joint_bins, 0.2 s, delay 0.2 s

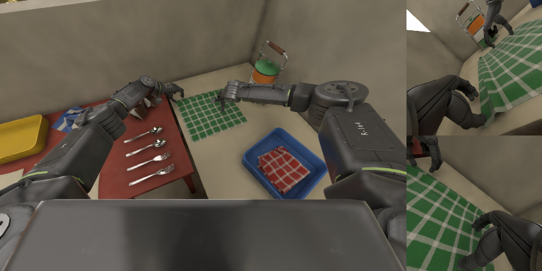R joints 80 27 -107 80 46 -48 71, 623 -95 834, 0 0 -100, 99 11 0, 62, tips 13 1 105, 20 75 105, 5 75 105, -8 34 55, -18 33 50. L joints 63 20 -72 32 121 -44 -74, 688 140 819, 15 -21 -97, -55 80 -26, 34, tips 13 -16 104, 20 -62 105, 5 -62 105, -8 -34 55, -18 -33 50. Torso joints 727. Base. Head 0 60. Camera 121 0 1380, 50 0 -87, 0 -100 0

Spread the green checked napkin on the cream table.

127 129 128 130 125 128 130 187 128 128 128 128 128 128 128 128 128 128 128 128 128 128 128 128 128 128 128 128 128 128 121 128 128 128 128 128 128 128 128 128 128 128 128 128 128 128 128 128 128 128 128 128
